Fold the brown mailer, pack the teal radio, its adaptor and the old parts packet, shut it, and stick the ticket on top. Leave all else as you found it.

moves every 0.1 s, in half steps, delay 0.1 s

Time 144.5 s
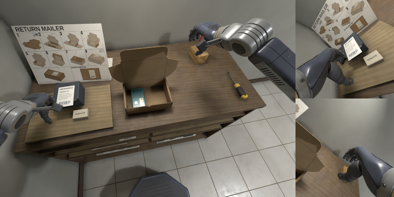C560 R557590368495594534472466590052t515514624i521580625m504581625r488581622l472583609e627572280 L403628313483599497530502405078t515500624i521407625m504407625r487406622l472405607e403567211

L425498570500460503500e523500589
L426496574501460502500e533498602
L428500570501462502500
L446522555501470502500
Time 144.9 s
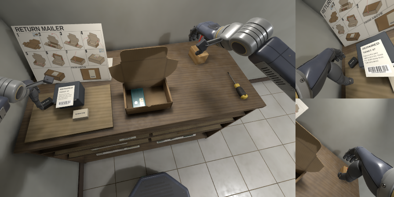C560 R557590369495594534472466590052t515514624i521580625m504581625r488581622l472583609e627572280 L386627328486599491558501419078t515500624i521407625m504406625r487406622l472405607e408567229

L466540538500478503500
L483530517
L496510505
hold
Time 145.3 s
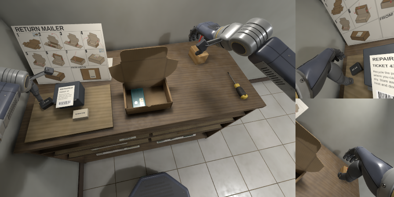C560 R557590369495594534472466590052t515514624i521580625m504581625r488581622l472583609e627572280 L379634335486598489569501427079t515500624i521407625m504406625r487406622l472405607e416571243

L503498498501500502500
hold
hold
hold
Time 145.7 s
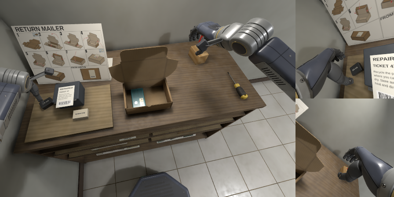C560 R557590369495594534472466590052t515514624i521580625m504581625r488581622l472583609e627572280 L379633335486598489569502427079t515500624i521407625m504406625r487406622l472405607e416571243

hold
L503498498
L506498498
hold
hold
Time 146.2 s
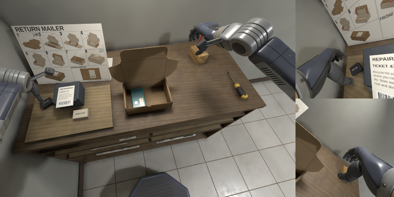C560 R557590369495594534472466590052t515514624i521580625m504581625r488581622l472583609e627572280 L379634335486598489568502427079t515500624i521407625m504406625r487406622l472405607e416571243

hold
L498536497500502500500t500495500i500507500m500505500r500504500l500504502
L498572497500504500500
L500578497t500495500i500506500m500505500r500504500l500504501
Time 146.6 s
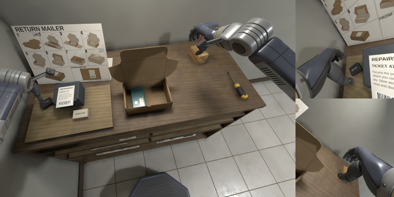C560 R557590368495594534472466590052t515514624i521580625m504581625r488581622l472583609e627572280 L379636335486598489568502427076t515499624i521408625m504408625r487407622l472406607e416573243

L499562498t500495500i500506500m500505500r500505500l500507501e518530514
L502542499t500495500i500506500m500505500r500505500l500507501e515516511
L503522498t500496500i500506500m500505500r500505500l500506500
L502506496t500496500i500505500m500505500r500505500l500505500
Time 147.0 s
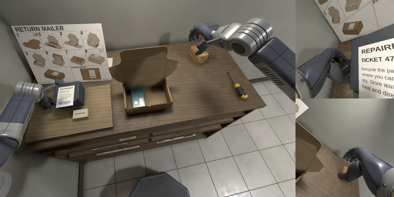C560 R557590369495594534472466590052t515514624i521580625m504581625r488581622l472583609e627572280 L379651335486598489567501426061t515492624i521418625m504415625r487414622l472414609e419580245

L502502496t500496500i500505500m500505500r500505500l500505500
Lt500496500i500505500m500505500r500505500l500505500
L502498499t500496500i500504500m500505500r500505500l500505500
Lt500496500i500504500m500505500r500505500l500505500
